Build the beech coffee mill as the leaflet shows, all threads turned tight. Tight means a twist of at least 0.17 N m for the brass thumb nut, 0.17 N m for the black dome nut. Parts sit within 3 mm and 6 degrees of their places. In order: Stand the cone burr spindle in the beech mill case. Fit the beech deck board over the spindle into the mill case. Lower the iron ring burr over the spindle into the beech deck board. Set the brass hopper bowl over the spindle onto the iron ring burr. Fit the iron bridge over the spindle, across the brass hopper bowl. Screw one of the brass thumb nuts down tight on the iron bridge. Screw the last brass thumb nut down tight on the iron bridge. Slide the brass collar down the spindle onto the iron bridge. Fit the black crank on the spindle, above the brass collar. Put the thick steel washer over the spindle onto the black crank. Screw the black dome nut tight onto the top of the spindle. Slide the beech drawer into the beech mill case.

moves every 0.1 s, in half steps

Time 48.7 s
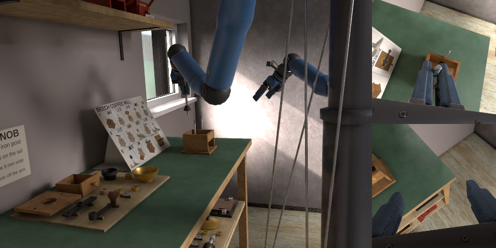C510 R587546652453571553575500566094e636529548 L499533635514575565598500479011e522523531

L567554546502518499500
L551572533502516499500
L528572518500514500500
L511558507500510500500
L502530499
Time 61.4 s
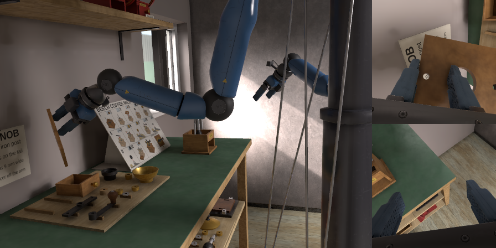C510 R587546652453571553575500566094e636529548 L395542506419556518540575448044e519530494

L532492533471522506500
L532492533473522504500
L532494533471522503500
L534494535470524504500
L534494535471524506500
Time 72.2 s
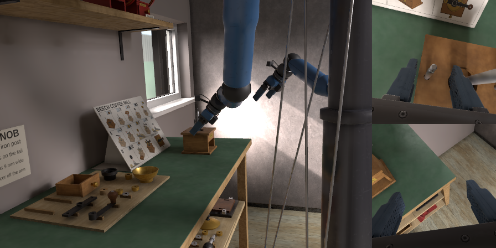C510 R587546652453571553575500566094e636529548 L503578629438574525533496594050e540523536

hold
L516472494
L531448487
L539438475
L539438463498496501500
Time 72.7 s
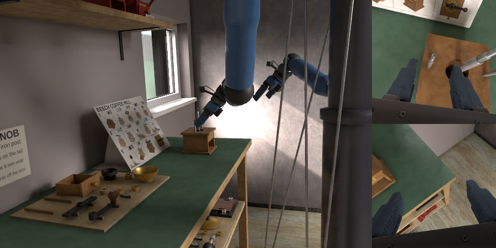C510 R587546652453571553575500566094e636529548 L509567625438574525533496594050e541524532

L515448436498492501500
L483464410498490501524
L460480398500488500500
L449488400500486500500
L443494402498486501500
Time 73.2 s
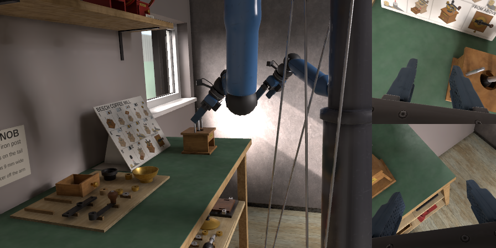C510 R587546652453571553575500566094e636529548 L502560601436574518523497597050e540530514

L440496405498486501500
L435500408498488501500
L430506415498488501500
L424512423498486501500
L418514428498488501500
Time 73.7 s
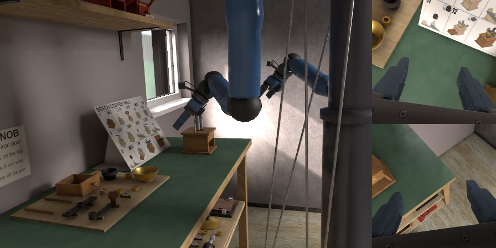C510 R587546652453571553575500566094e636529548 L483561578434574509512498599074e539533497

L414518433498488501500
L412524440498488501500
L407528450498488501500
L405532457498488501500
L404536465498488501500
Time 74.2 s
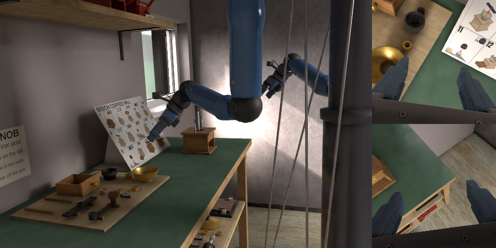C510 R587546652453571553575500566094e636529548 L458569563433574501501499600074e540533494

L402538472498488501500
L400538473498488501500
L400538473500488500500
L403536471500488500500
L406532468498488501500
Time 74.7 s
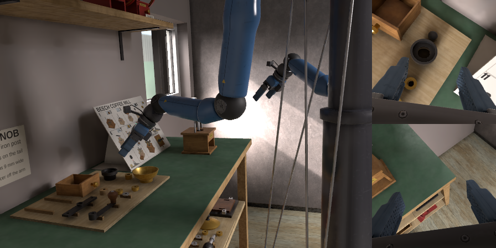C510 R587546652453571553575500566094e636529548 L431579555434574493489500599074e530532504

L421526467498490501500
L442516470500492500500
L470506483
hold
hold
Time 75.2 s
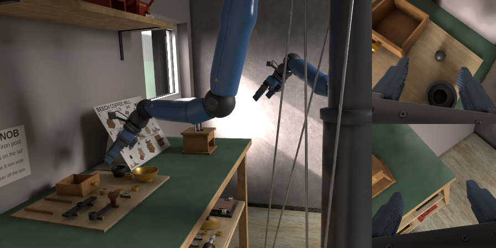C510 R587546652453571553575500566094e636529548 L420582549434574489484500599074e522530507

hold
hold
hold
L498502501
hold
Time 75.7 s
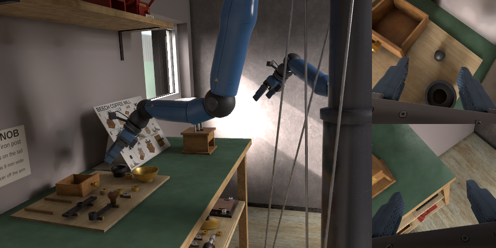C510 R587546652453571553575500566094e636529548 L420583550434574489484500599074e522530507

hold
hold
L516500513
L531502529
L535502533
L532502526
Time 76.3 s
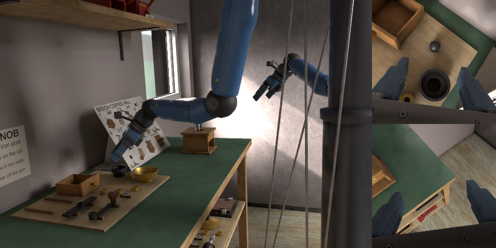C510 R587546652453571553575500566094e636529548 L425583555434574489484500599074e524530508

L520502515
L507500505
hold
hold
hold
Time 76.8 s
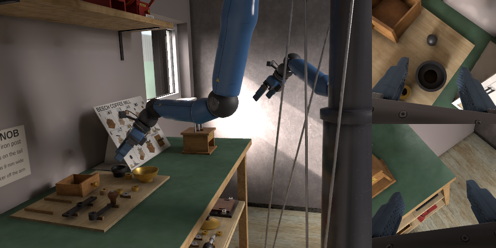C510 R587546652453571553575500566094e636529548 L428583556434574489484500599074e525530508

L500500500
L497508500501498502500
L489524499
L486534496
L490538498
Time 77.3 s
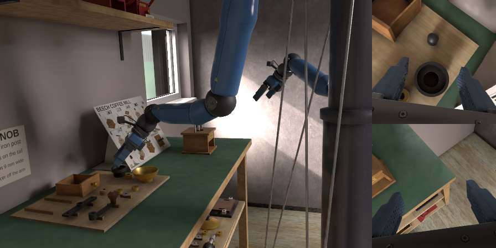C510 R587546652453571553575500566094e636529548 L426589556433574489483500599074e523530509

L496534501
L500524500502500499500
L503514500
hold
L500500500
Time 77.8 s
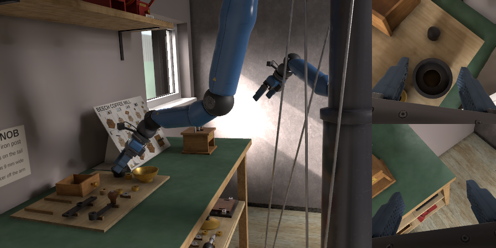C510 R587546652453571553575500566094e636529548 L426594556434574489483499599074e522529510

L500500500500500500460
L500500500500500500460
L500500500500500500460
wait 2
L500498500500500500460
L500498500500500500490
L500498500500500500490
L500498500500500500490
hold
